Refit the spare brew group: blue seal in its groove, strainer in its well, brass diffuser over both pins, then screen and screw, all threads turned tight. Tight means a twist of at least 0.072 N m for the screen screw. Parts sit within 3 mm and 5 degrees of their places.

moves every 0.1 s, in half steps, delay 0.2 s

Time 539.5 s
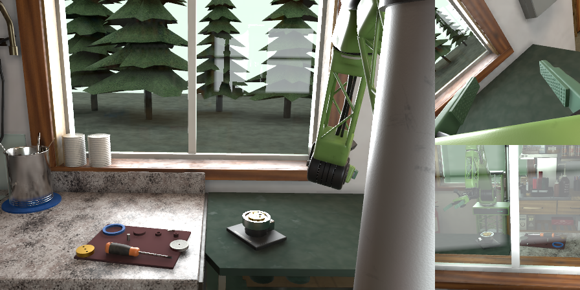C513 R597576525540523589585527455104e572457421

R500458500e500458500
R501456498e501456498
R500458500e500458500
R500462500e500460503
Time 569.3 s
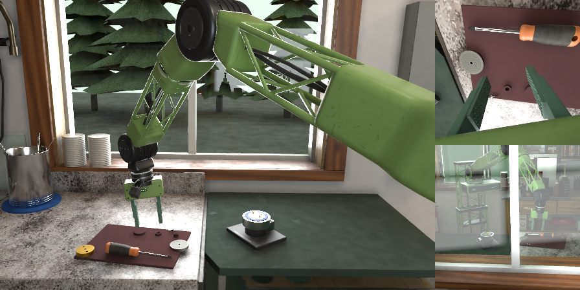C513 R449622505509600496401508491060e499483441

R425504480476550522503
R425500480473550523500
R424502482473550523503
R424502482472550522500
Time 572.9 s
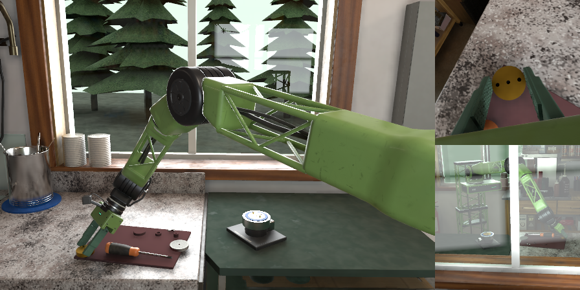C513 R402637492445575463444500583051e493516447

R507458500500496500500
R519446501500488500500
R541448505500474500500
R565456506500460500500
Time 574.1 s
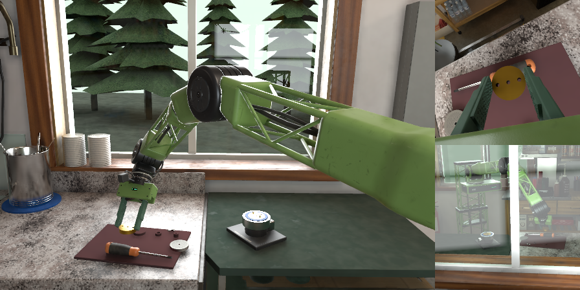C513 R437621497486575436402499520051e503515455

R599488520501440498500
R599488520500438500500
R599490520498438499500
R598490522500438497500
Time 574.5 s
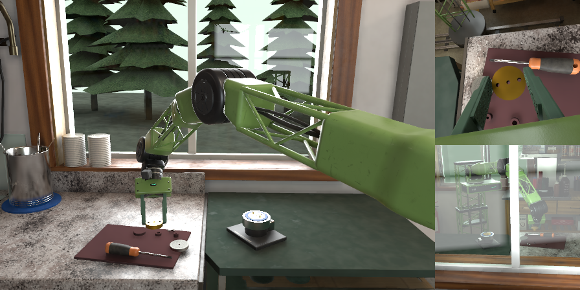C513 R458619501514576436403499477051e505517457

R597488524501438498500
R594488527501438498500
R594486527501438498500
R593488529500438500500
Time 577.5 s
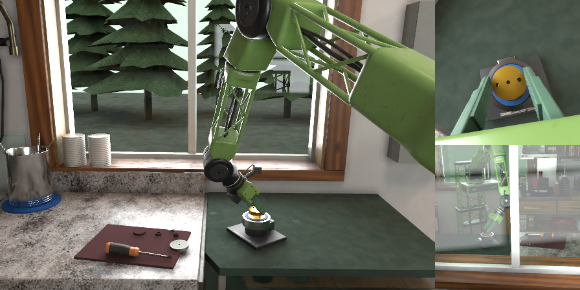C513 R538618527556575535553500415051e529470454

R500506500
R500506500
R500506500
R500504500
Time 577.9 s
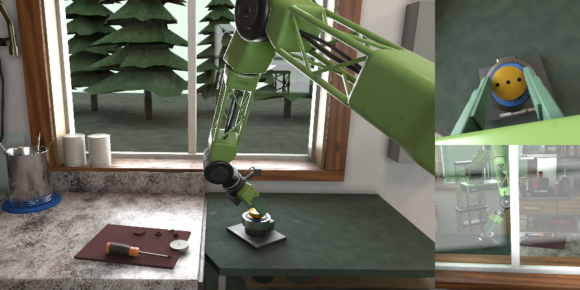C513 R538620527556575535553500415051e529471455

hold
hold
R500500500500500500510
R500500500500500500509
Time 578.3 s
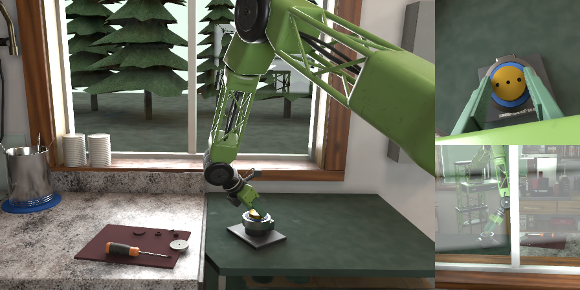C513 R538620527556575535553500415051e529472455

hold
hold
R500496500
R498484499
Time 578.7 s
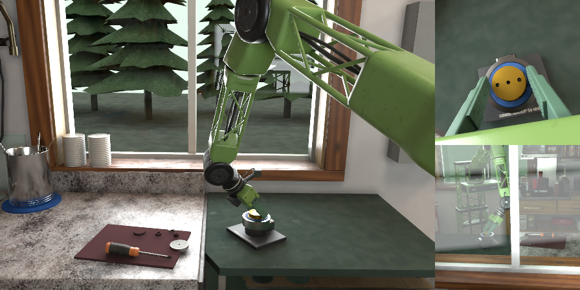C513 R538620528556575535553500415060e529472455

R490474497500496500500
R473466493500488500500
R446474483500476500505
R415490475499462502500
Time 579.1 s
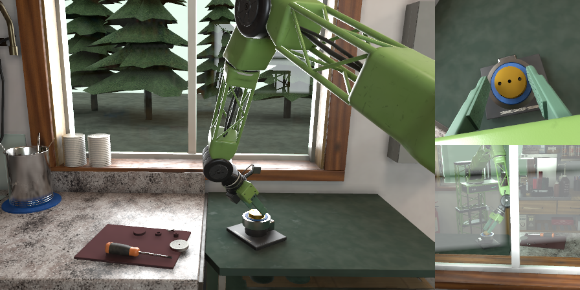C513 R536617527555575536555500416060e529470454

R391502470499452502508
R386506466499450502500
R387508464499450502503
R386508463499450502500
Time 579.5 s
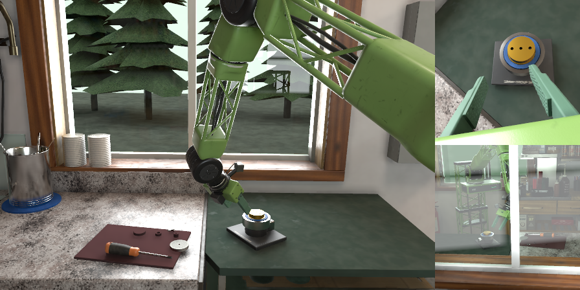C513 R518615521542576550577500436068e521464446

R386508463499450502503
R384506462499450502500
R392512465499452502503
R402520468499458502500
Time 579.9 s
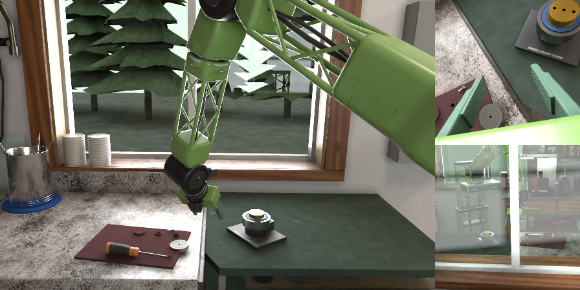C513 R493616513521576561595500467074e510463438

R428530477499468502500
R456538485499482502500
R481540496499492502500
R493534500500496500500
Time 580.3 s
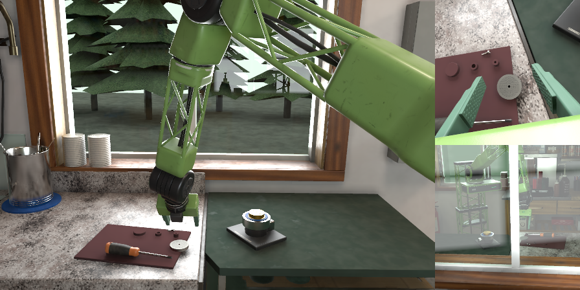C513 R475621507504577564600500494077e502465433

R500526500
R500518500
R500510503
hold
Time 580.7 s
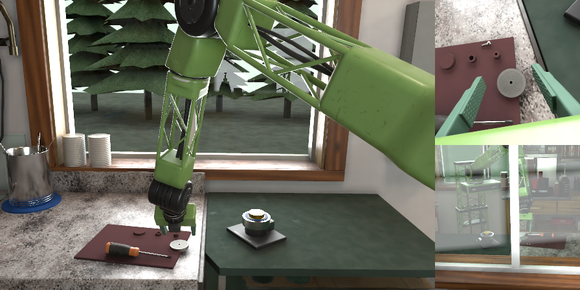C513 R474628506502577564600500497077e499471434

hold
R500500500
hold
R500506500500500500495
R500516500
R502526501500500500492
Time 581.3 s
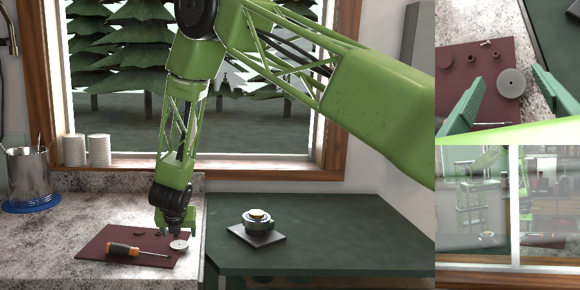C513 R474629507502577564600500497077e499472435

R500532503
R500530503
R500524500
R500516500499500502490
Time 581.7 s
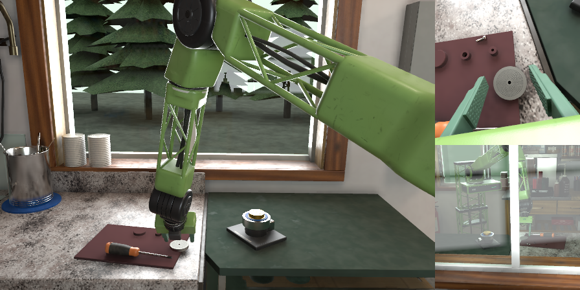C513 R474633507502577564600500497068e498476437

R500510500
R502504501500500500500
R500502500
hold
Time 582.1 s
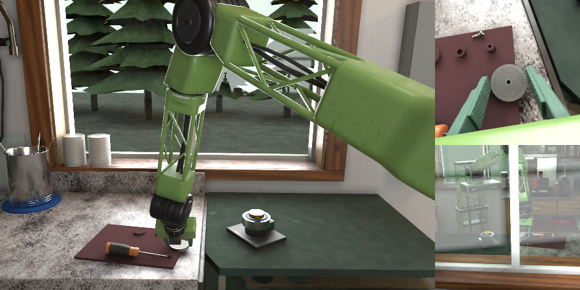C513 R474637507502577563600500497058e497479438

R499500502500500500493
hold
hold
R500500500500500500490
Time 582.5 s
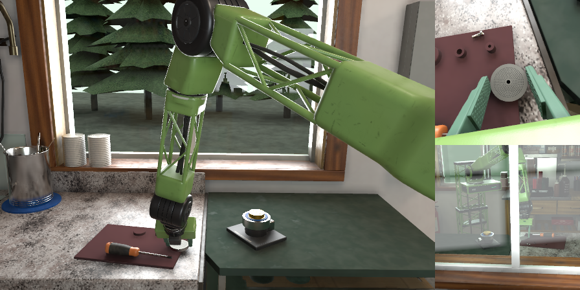C513 R474637507502577564600500497057e497480438

hold
hold
R500490500
R504478501
R515462503500502500500
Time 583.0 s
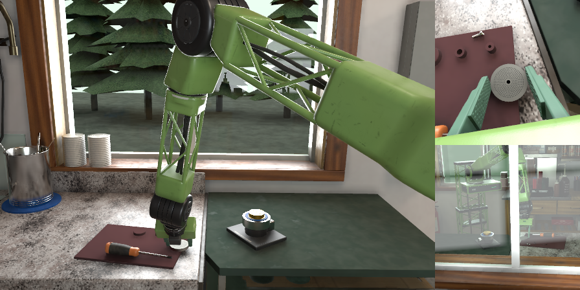C513 R474637507502577564600500497056e497480438

R530454510500504500500
R557450520500508500500
R584454527500510500500
R595458533500512500500
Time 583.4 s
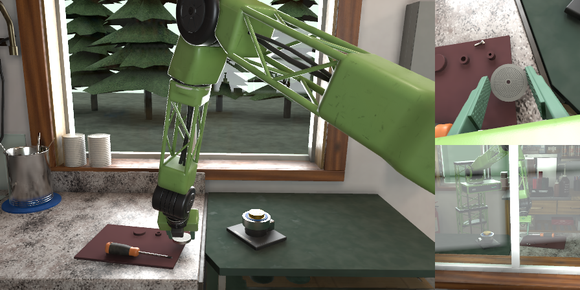C513 R477630508503577564600500495056e501473437

R598460532500512500500
R598460532500514500500
R599460530500514500500
R598460532498512499500
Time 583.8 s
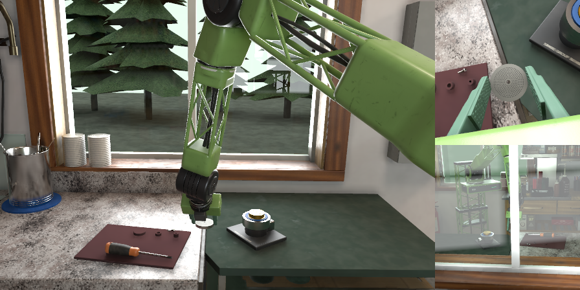C513 R496621515508577563599501487056e514464442

R598458532498512499500
R598460532500512500500
R594464531501512498500
R580482526501510498500
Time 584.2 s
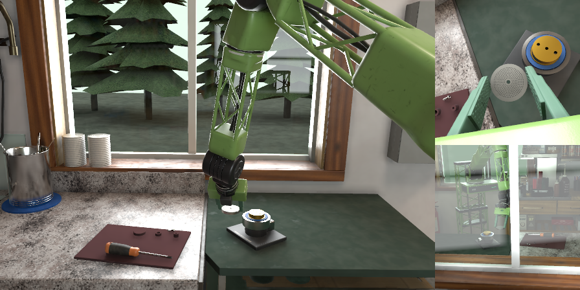C513 R517612522514577562598500478056e529456446

R560504519500508500500
R536522512500506500500
R517530507
R506532502
